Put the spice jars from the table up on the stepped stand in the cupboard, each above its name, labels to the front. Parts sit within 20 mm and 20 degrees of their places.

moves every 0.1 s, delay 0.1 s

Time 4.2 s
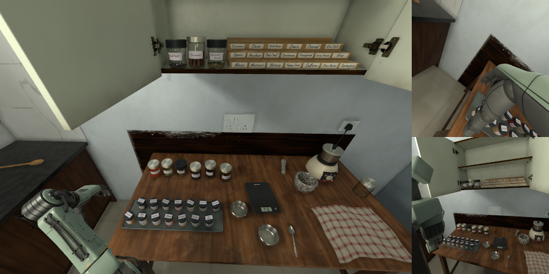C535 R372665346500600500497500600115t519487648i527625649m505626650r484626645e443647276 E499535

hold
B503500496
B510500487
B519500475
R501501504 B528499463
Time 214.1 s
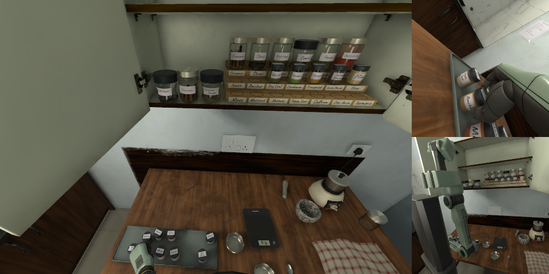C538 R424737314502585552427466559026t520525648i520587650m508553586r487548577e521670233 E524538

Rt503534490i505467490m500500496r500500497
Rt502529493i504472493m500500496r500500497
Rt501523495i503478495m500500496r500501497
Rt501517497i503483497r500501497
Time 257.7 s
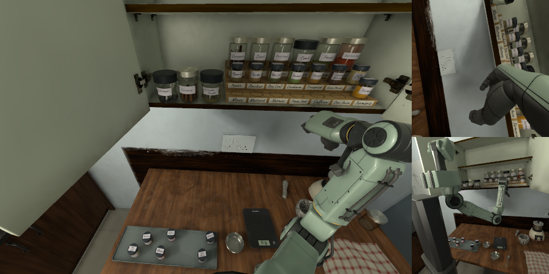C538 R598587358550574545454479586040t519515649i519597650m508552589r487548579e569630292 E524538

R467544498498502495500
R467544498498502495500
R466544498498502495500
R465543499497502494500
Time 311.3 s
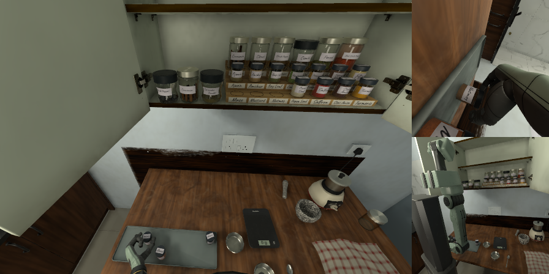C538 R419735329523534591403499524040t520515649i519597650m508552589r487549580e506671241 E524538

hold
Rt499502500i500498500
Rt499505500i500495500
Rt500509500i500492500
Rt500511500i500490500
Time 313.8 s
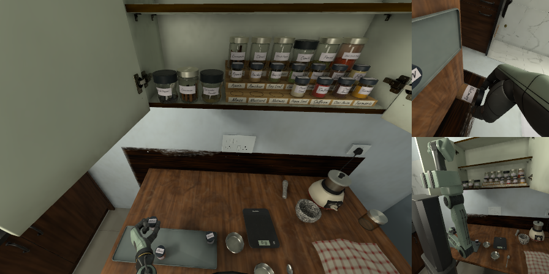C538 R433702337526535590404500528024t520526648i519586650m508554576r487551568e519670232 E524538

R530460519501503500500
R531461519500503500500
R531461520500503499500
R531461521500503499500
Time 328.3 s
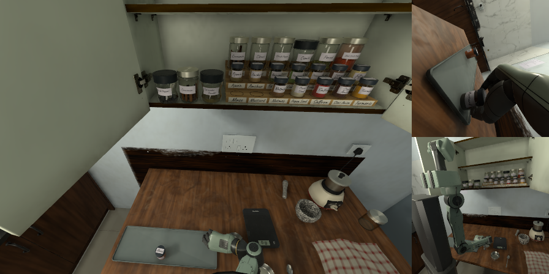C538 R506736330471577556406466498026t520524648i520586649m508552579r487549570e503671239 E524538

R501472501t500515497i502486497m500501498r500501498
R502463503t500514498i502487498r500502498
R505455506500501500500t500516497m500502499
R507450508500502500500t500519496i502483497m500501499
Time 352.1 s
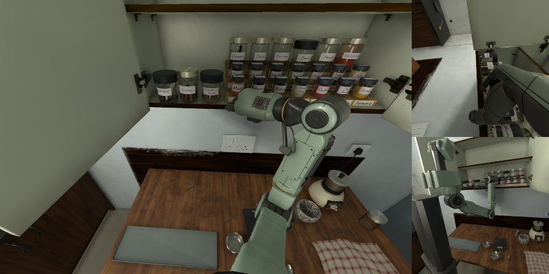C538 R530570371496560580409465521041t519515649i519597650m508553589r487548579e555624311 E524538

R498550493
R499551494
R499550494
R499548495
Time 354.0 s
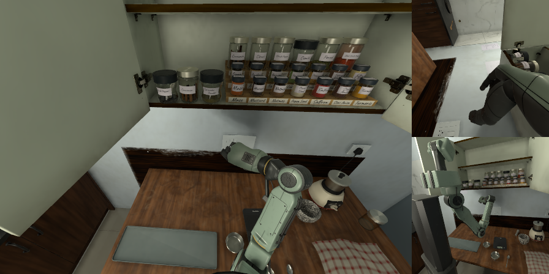C538 R529615366496561579409465522041t519515649i519597650m508553589r487548579e534659280 E524538

done
